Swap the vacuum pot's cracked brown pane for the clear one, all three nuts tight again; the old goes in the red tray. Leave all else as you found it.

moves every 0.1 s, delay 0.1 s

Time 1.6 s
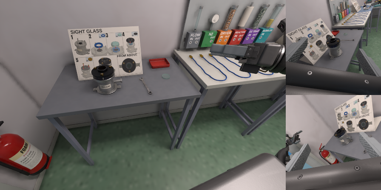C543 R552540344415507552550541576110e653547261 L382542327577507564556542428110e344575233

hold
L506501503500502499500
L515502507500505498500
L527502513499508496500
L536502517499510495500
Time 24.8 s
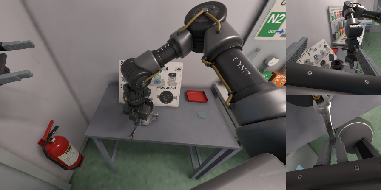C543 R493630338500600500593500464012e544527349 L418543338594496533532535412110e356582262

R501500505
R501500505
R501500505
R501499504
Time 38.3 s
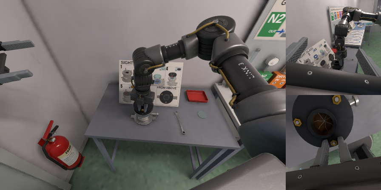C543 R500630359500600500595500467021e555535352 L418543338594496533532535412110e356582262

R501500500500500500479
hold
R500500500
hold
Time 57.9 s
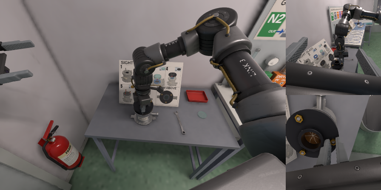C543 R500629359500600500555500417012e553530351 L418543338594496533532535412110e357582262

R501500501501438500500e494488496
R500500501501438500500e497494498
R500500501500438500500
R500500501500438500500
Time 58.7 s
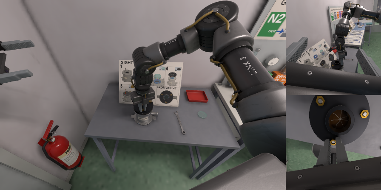C543 R500629359500600500582500557012e552527350 L418543338594496533532535412110e356581262

R500500501500438501500
R500500501500438500500e502502501
R499500501501437500500
R499499501500438500500e500500500
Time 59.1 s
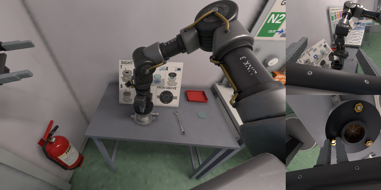C543 R500629359500600500512500599012e552527350 L418543338594496533532535412110e356582262

R499499500500438501500e501499500
R499498500500438501500
R499498500500441501500e502500500
R500498500501461500500
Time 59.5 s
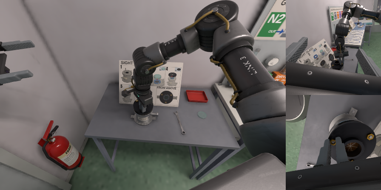C543 R500629359500600500435500576012e552526349 L418543338594496533532535412110e356582262

R500499500500483500500e503505502
hold
hold
hold
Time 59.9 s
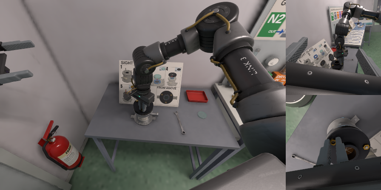C543 R500629359500600500424500565012e552527350 L418543338594496533532535412110e356582262

R501490500500502500500
R505482499500506500500
R521485500501518500500
R539498500500531500500
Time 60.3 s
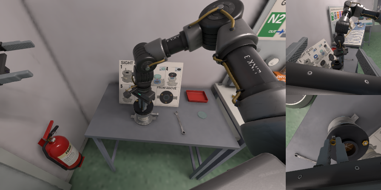C543 R503624359500600500431500572012e557525349 L418543338594496533532535412110e357582262

R551512501500544500500
R552522501500551500500e547518502
R548528501500555500500e543522501
R543530500500556500500e539525500
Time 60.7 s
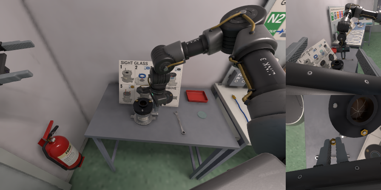C543 R524632359499600500499500600012e574531350 L418543338594496533532535412110e356582262

R540534500499556500500e535530500
R538537500500555500500e533532499
R535543501500553500500e531541498
R530546500500548500500e527544497
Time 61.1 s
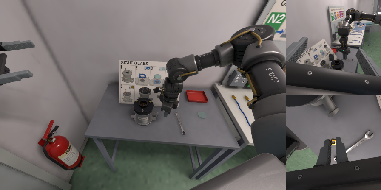C543 R537646359500600500560500580012e588544349 L418543338594496533532535412110e356582262

R520542500500538500500
R510534500500526500500
R503525500500513500500
R501517500
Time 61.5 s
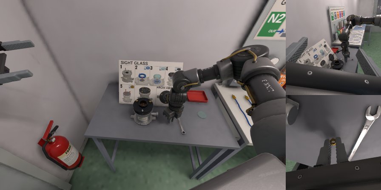C543 R542660359500600499586501551012e592556349 L418543338594496533532535412110e356582262

R500508500
R500503500501500500512
hold
hold
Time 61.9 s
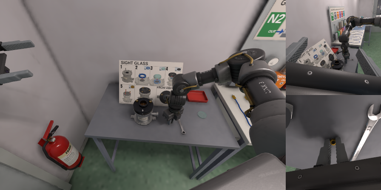C543 R542662360500600501587500550013e592558349 L418543338594496533532535412110e356582262

hold
hold
hold
R499487500500505500500
R498473501500512500500
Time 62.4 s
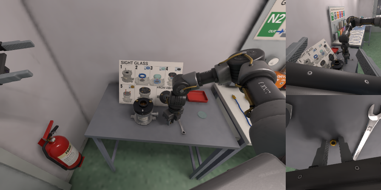C543 R542662359500600500587500550024e592557349 L418543338594496533532535412110e356582262

R493457504500528500500
R487449506500542500500e495471500
R479446509500554500500e487471502
R474449512499559500500e479470503
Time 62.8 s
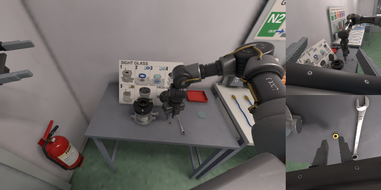C543 R539646361500600501600500510024e591547349 L418543338594496533532535412110e356582262

R469455515499561500500e473467503
R466457518499562500497e466466503
R460460520500562500500e459470503
R457466521500559500500e454474502
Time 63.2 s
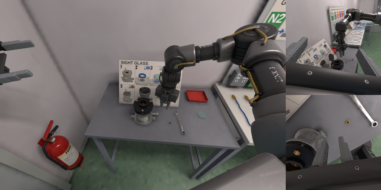C543 R527627367500600500574500433023e579535350 L418543338594496533532535412110e356582262

R459483519500549500500e455487503
R466500517500536500500
R481517510500520500500
R493524505
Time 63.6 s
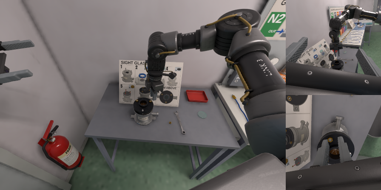C543 R512622375500600500523500403021e564533352 L418543338594496533532535412110e357581262

R500523501
R501517500
R500509499
hold
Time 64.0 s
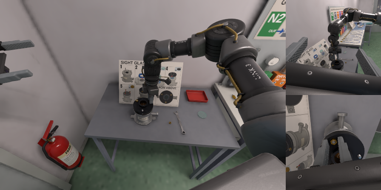C543 R511630375500600500520500402021e563538353 L418543338594496533532535412110e356581262

hold
hold
hold
R501500500500500500479
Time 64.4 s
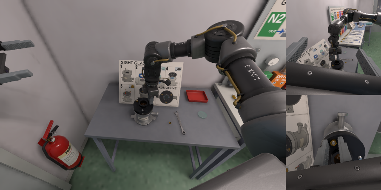C543 R511630375500600500520500402021e563538353 L418543338594496533532535412110e356581262

hold
hold
hold
R500500500500488500500
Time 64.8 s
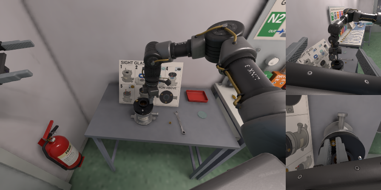C543 R511630375500600500520500402012e563538353 L418543338594496533532535412110e356581262

R500500500500465500500
R500500500500447500500e495489498
R500500500500440500500
R500500500500438500500
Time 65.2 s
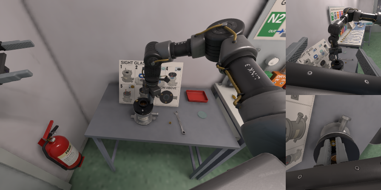C543 R511630375500600500572500431012e562535352 L418543338594496533532535412110e356582262

R500500500500438500500
R500500500500438500500e498496499
R500500499500438500500
R500500499500438500500e501500500
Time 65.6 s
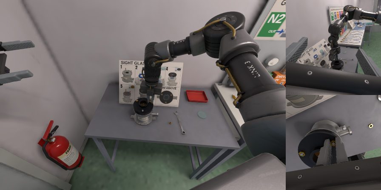C543 R511630375500600500600500497012e561533352 L418543338594496533532535412110e356582262

R500500499500438500500
R500500499500438500500e502501500
R501500500500438500500
R501500500500438500500e502501500
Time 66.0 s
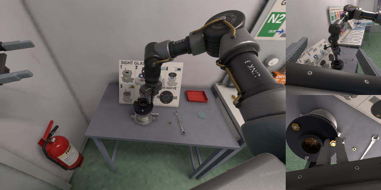C543 R511630375500600500569500573012e561532351 L418543338594496533532535412110e356582262

R501500500500438500500
R501500500500439500500e502503501
R501500500500439500500
R501500500500439500500e501500500
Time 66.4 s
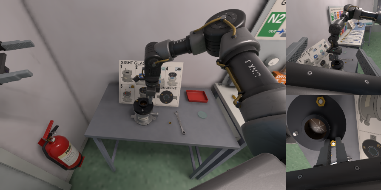C543 R511630375500600500492500600012e561532351 L418543338594496533532535412110e357582262

R501500500500438500500e500500500
R501500500500450500510
R501500500500473500506
hold
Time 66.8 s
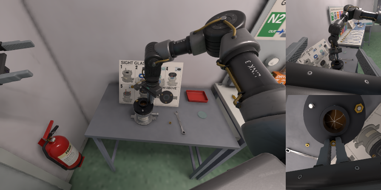C543 R511630375500600500427500568012e561532351 L418543338594496533532535412110e357582262

hold
hold
hold
R499496500500513500500
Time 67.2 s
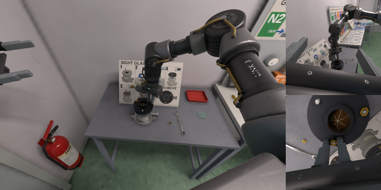C543 R511630375500600500425500566018e561532351 L418543338594496533532535412110e356582262

R500489500500536500500
R500488500500555500500
R501492500500563500500
R501498500500565500500
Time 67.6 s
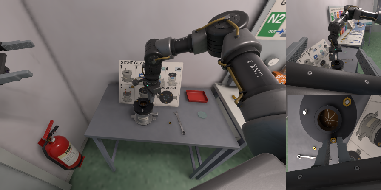C543 R511627375500600500478500597018e563533352 L418543338594496533532535412110e356582262

R500500500500564500500
R500500500500565500500e502509502
R500500500500564500500e500501500
R500500500500564500500
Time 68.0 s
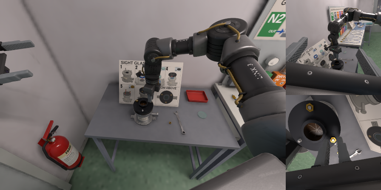C543 R511627375500600500560500580018e564536352 L418543338594496533532535412110e356582262

R500500499500565500500e498499500
R501500500500565500500e500499500
R501499501500564500500e500496499
R501500500500564500500e500500500
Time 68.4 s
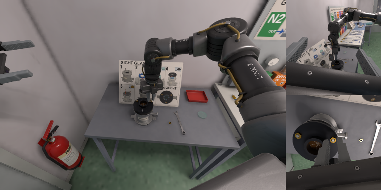C543 R512626375500600500600500494018e564536352 L418543338594496533532535412110e356582262

R501500500500564500500
R500500500500564500500e500500500
R501500500500564500500e500500500
R500499500500564500500e500496499
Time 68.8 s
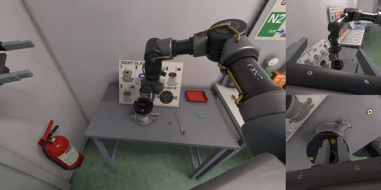C543 R512627375500600500568500427018e564536352 L418543338594496533532535412110e356582262

R500500499500564500500e500499500
R500500500500565500500e500500500
R500500500500564500500e500500500
R500500500500565501500e501501500
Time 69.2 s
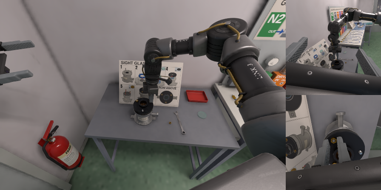C543 R512627375500600500488500401018e564536352 L418543338594496533532535412110e356582262

R500500500500564501500e501497499
R500500500500564500500
R500499500499565500500e501505501
R499503499500551500500
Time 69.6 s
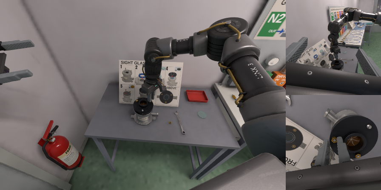C543 R512626376500600500411500454018e564537352 L418543338594496533532535412110e357582262

R499510500500529500500
R499513499
hold
hold
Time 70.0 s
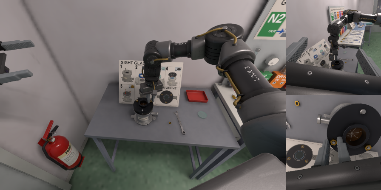C543 R511630375500600500405500469018e564540353 L418543338594496533532535412110e356582262

hold
hold
hold
R500500500500500500492
hold
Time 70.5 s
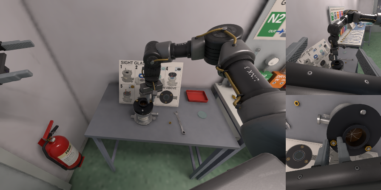C543 R511630375500600500405500468018e564540353 L418543338594496533532535412110e356582262

hold
hold
hold
hold
R500500500500487500500
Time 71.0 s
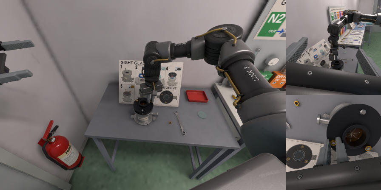C543 R511630375500600500405500468012e564540353 L418543338594496533532535412110e356582262

R500500500500463500500
R500500500500445500500e498489498
R500500500500438500500
R500500500500436500500
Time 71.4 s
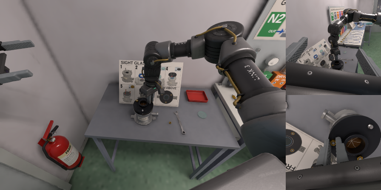C543 R511630375500600500442500419012e563537353 L418543338594496533532535412110e356582262

R500500500500436500500e496487497
R500500500500436500500
R500500500500436500500
R500500500500436500500e498495499
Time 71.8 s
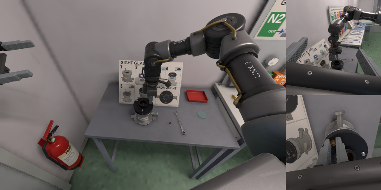C543 R511630375500600500525500403012e561533352 L418543338594496533532535412110e356582262

R500500500501435500500
R500500500501436500500e500500500
R500500500501435500500
R500500500500435500500e501504501
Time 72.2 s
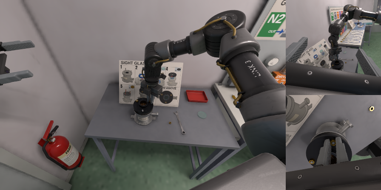C543 R511630375500600500594500467012e561532351 L418543338594496533532535412110e356582262

R500500500500436500500
R500500500500436500500e501503501
R500500500501435500500
R500500500500435500500e501501500
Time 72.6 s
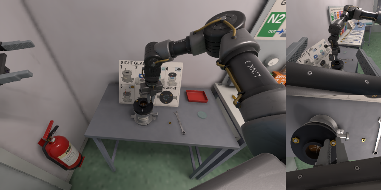C543 R511630375500600500586500551012e561532351 L418543338594496533532535412110e356582262

R500500500500435500500
R500500500500436500500e501501500
R500500500500436500500
R500500500500436500500e502503501
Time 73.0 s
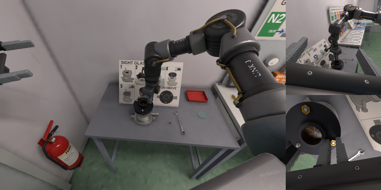C543 R511630375500600500527500596012e561532351 L418543338594496533532535412110e356582262

R500500500500435500500
R500500500500436500500e502503501
R500500500500436500500
R500500500500449500506
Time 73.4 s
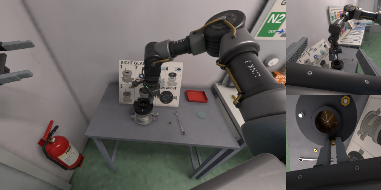C543 R511630375500600500443500582012e561532351 L418543338594496533532535412110e356582262

R500500500500472500500
hold
hold
R500497500500513500500
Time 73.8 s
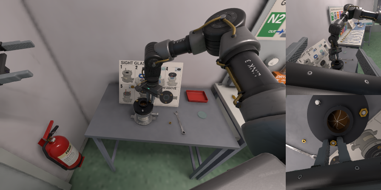C543 R511630375500600500425500566018e560531351 L418543338594496533532535412110e356582262

R500490500500536500500
R501489500500555500500
R501493500500564500500
R501498500500564500500
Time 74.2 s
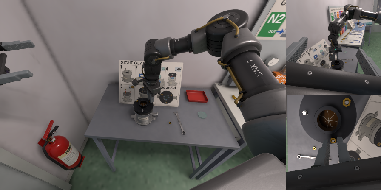C543 R511627375500600500489500599018e562533352 L418543338594496533532535412110e356582262

R500500500500564501500
R500500500500564500500
R500500500500565500500e500504501
R500500500500565500500e498500500
